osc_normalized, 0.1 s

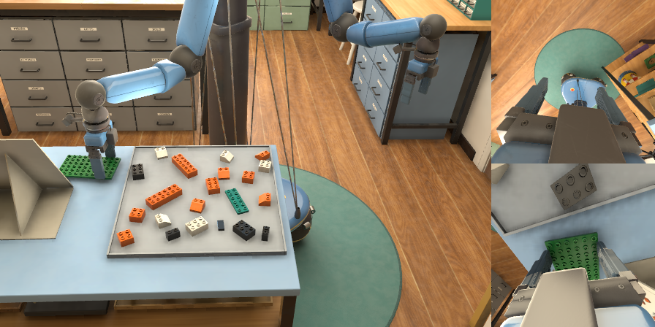R 114 -662 886, 0 0 -100, 69 -72 0, 89. L 551 217 984, 0 0 -100, 0 -100 0, 94. Base. Camera 1158 -1093 1698, -58 55 -60, 67 74 2

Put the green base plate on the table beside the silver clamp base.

[-0.002, -0.001, -0.012, 0.000, 0.000, 0.000, -0.64, 0.000, 0.000, 0.000, 0.000, 0.000, 0.000, -1.00, 0.000, 0.000, 0.000]
